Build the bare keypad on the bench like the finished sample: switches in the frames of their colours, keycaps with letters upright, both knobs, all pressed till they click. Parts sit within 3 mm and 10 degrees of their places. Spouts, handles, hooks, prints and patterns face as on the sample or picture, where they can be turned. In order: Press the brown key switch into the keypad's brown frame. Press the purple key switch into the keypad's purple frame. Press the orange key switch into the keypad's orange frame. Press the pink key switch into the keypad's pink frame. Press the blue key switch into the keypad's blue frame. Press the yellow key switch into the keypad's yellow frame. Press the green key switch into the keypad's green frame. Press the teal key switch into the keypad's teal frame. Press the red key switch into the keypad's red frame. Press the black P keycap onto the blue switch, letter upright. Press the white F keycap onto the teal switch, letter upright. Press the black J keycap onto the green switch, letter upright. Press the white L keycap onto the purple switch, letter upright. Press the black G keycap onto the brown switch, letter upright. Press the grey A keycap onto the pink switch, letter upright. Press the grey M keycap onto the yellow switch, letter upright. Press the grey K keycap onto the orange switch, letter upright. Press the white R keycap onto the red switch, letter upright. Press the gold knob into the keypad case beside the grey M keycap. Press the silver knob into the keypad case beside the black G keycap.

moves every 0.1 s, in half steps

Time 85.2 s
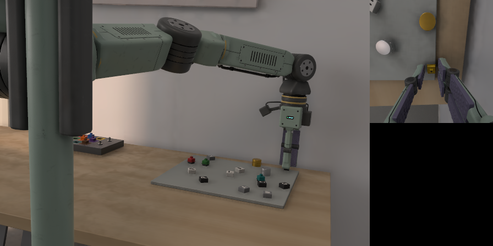C510 R570570514500600500537500593025e493500468

hold
hold
hold
hold
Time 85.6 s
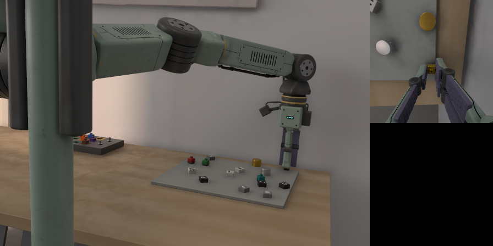C510 R570570514500600500537500593014e493500468

hold
hold
hold
R500486500
